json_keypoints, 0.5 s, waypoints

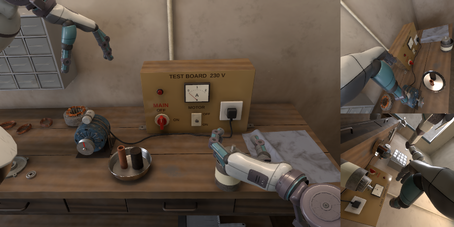R 712 -33 1023, 71 70 0, -70 71 8, 70, tips 21 12 153, 30 103 155, 5 104 155. L 549 406 1178, 0 0 -100, -100 0 0, 119, tips 21 14 152, 30 -130 154, 6 -130 154. Camera 247 -300 1433, 56 63 -53, 73 -68 -4
{"right": {"points": [626.4, -117.0, 1023.0, 743.4, -64.8, 1019.1, 680.2, -0.7, 1026.3], "thumb": [21.4, 12.5, 153.4], "index": [29.7, 102.7, 154.8], "middle": [5.3, 103.6, 154.7]}, "left": {"points": [549.3, 406.4, 1298.2, 479.8, 406.4, 1178.2, 618.8, 406.3, 1178.2], "thumb": [21.5, 13.7, 151.9], "index": [29.9, -129.7, 153.6], "middle": [5.8, -130.2, 154.5]}}

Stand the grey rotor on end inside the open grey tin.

{"right": {"points": [625.0, -119.0, 1044.0, 742.4, -67.0, 1040.3, 678.2, -2.2, 1047.8], "thumb": [21.5, 12.6, 153.4], "index": [29.6, 103.0, 154.8], "middle": [5.4, 103.8, 154.8]}, "left": {"points": [549.2, 406.6, 1298.0, 479.7, 406.5, 1178.0, 618.7, 406.5, 1178.0]}}
